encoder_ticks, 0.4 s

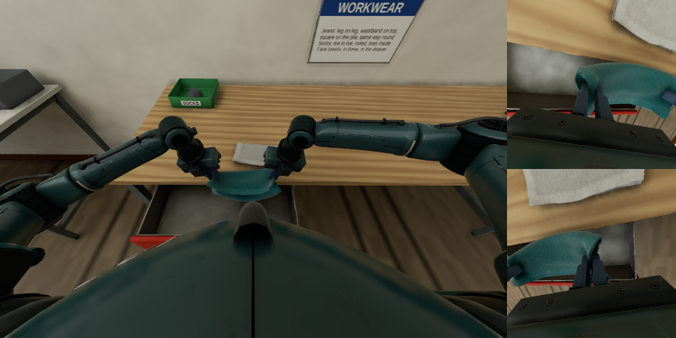R joints 77 35 -95 107 73 -67 74, 436 -67 925, 11 22 -97, 2 -98 -22, 7. L joints 49 42 -61 110 65 -85 57, 432 132 925, 10 -23 -97, -4 -97 23, 13. Torso joints 463. Base. Head 0 52. Camera 104 0 1384, 62 0 -79, 0 -100 0
2924,2447,967,3262,2881,1283,2884,7,2610,2527,1356,3304,2782,1086,2697,13,463,0,0,2048,2047,2640

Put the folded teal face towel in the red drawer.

2872,2423,939,3264,2835,1307,2924,5,2545,2564,1341,3321,2762,1131,2688,6,463,0,0,2048,2047,2640
